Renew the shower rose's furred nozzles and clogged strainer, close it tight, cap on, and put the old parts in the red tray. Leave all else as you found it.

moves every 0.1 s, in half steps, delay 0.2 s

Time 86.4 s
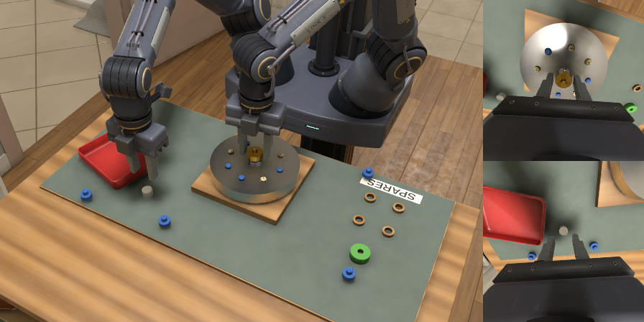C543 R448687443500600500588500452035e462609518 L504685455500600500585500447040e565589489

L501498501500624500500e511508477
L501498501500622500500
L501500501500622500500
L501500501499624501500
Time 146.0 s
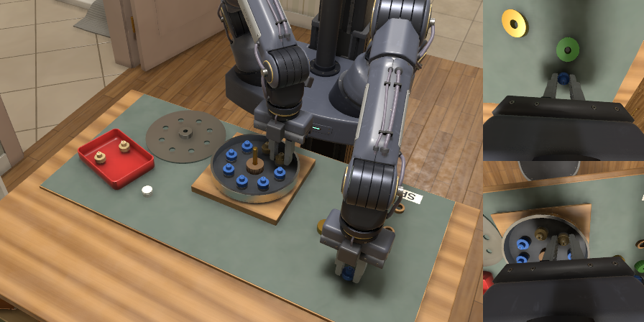C543 R518691459500600500588500452023e491594522 L546699391500600501587501451022e566610460

R476412507 L481438547
R449426511500504500500 L471450571
R421452514500508500500 L464466589
R399484515500510500500 L461480597e495454564
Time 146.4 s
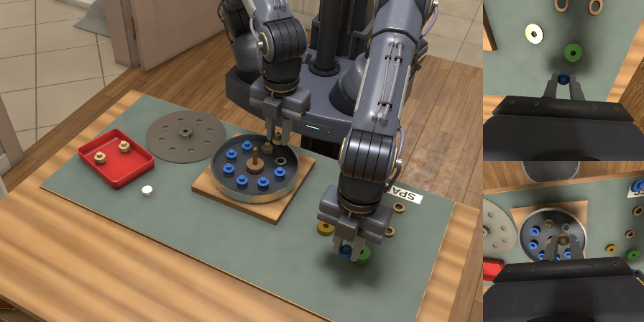C543 R511674460500600500587500450023e488590530 L541686401499600500587501451022e567601468

R394506518500510500500 L461484597
R390518519501510501500 L460486599
R392518516500510503500 L461488597
R390520516499510501500 L460488599
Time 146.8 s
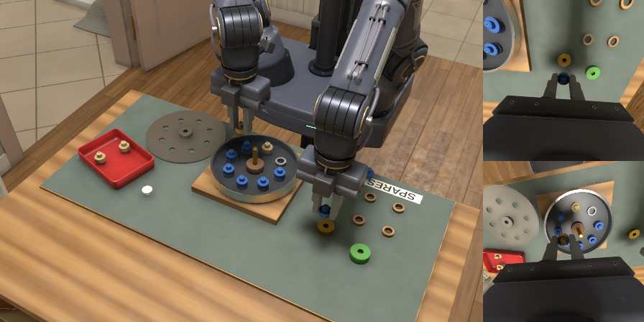C543 R488675463500600500583500444023e479589536 L533683421500600500587500451022e568592482

R392518516500510500500 L461488597500500500500
R391518518500510500500 L461488597
R394518518499510501500 L463488596
R391518518499510501500 L463490593
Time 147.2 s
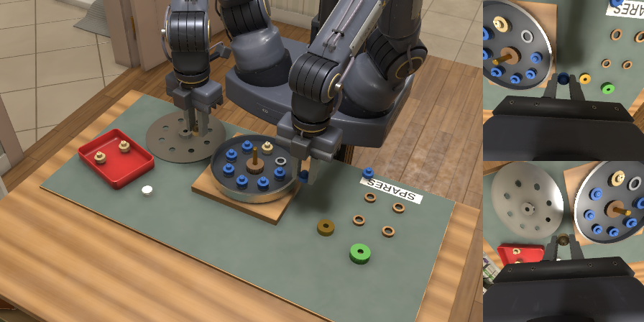C543 R465680466500600500578500438023e472590538 L525681442500600500587500451022e570586493

R394518515500510500500 L467494583
R391520515500510500500 L476502563
R395518516499510501500 L486508542
R398518516500510503500 L494506523
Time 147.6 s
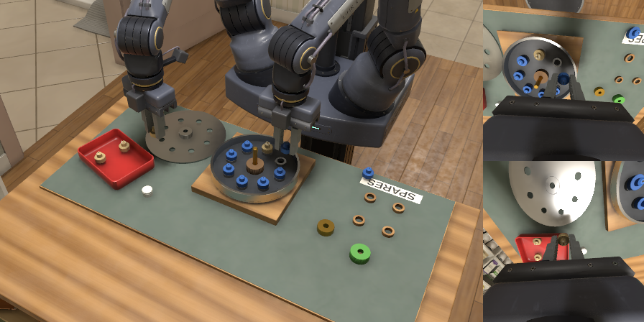C543 R445683469501600500574499433023e465593539 L519681456500600500587500451022e572583500

R405518515501510501500
R428516512500508500500
R450512510e473518498
R475506505
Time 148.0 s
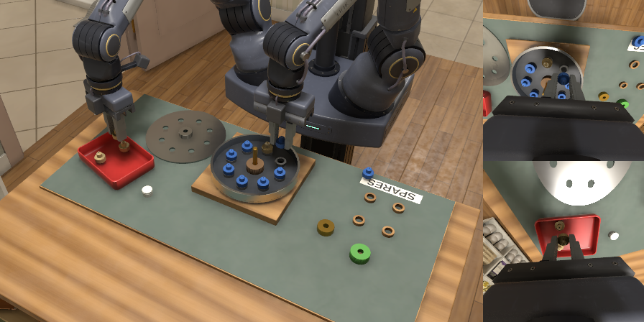C543 R424688473500600500569500428023e458598537 L518682459500600500587500451022e572583501

hold
hold
hold
hold
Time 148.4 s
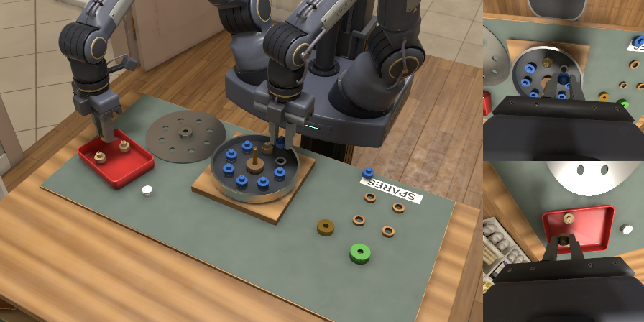C543 R422688473500600500569500428023e456599537 L518681459500600500587500451022e572583501

hold
hold
R503498500
R504498499 L503500500
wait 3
R503518503 L503514500
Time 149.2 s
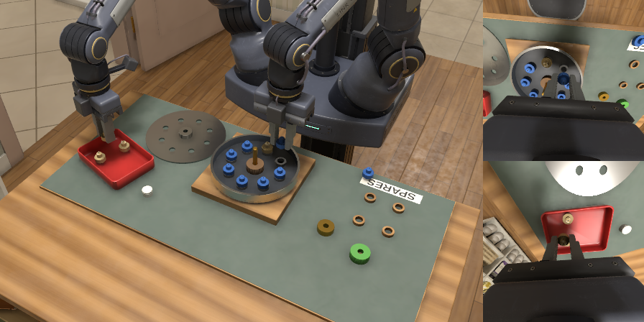C543 R423688473500600500569500428023e456599537 L518682459500600500587500451022e571583501

R503536503 L504528501
R501542501 L504534501
R501532501 L501530501
R501524501 L501524501
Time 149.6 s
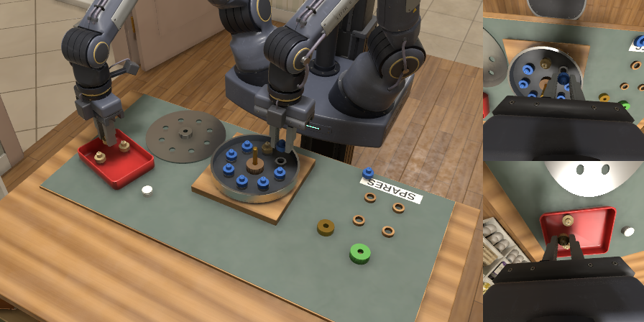C543 R423693473500600500569500428023e455601535 L519686459500600500587500451022e569584500

R501520501 L501518501
R501512501 L503514503
L501512501
hold
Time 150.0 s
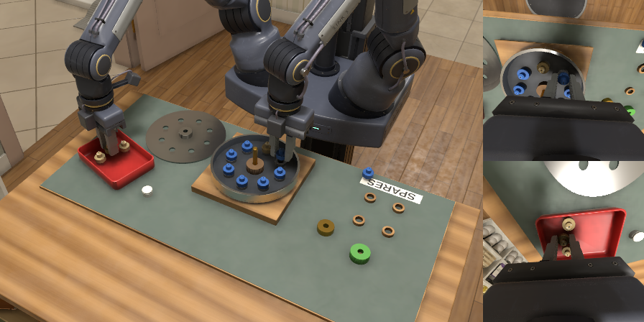C543 R423699473500600500569500428023e454602534 L519690459500600500587500451022e567585498

L503502500
hold
hold
R501498501500500500513 L503502503
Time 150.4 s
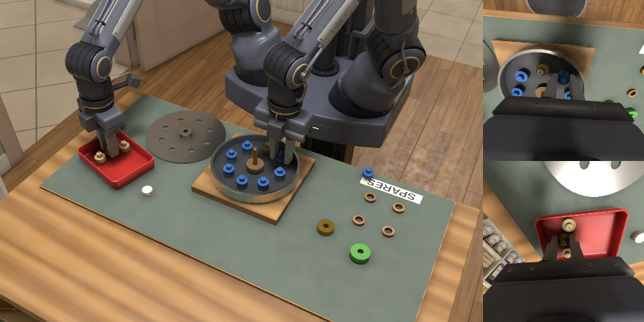C543 R423699473500600500569500428023e454602534 L518692458500600500587500451022e567585498

L503504503500500500513
hold
hold
L503500500
hold
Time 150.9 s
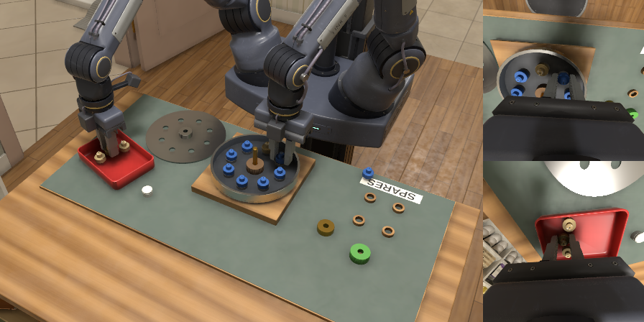C543 R423699473500600500569500428032e454602534 L519693459500600500587500451031e566585498

hold
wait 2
R501494501
R501478501
R506460500500500500514 L501496501
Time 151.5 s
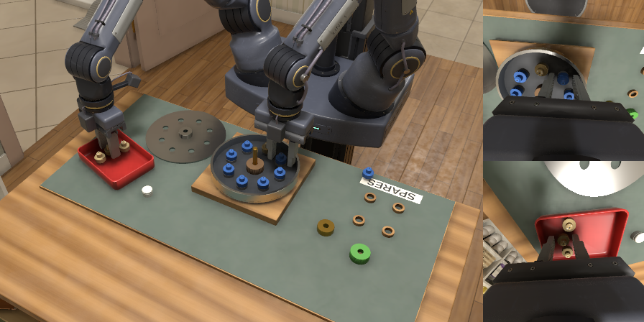C543 R423699473500600500569500428036e454602534 L519693458500600500587500451035e566585498

R523452497 L503478503
R544454493500498500500 L504458499500500500514
R569462488500494500500 L513452485
R589470482500490500500 L524462465
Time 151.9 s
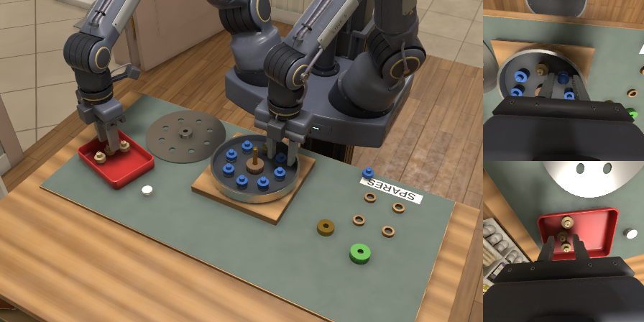C543 R425691472500600500569500428036e457599537 L519690459500600500587500451035e569584499

R599476478500488500500 L540478438
R602478478500490500500 L553494420500502500500e503508472
R603480479500490500500 L559504408e499512465
R602480481500490500500 L559508408
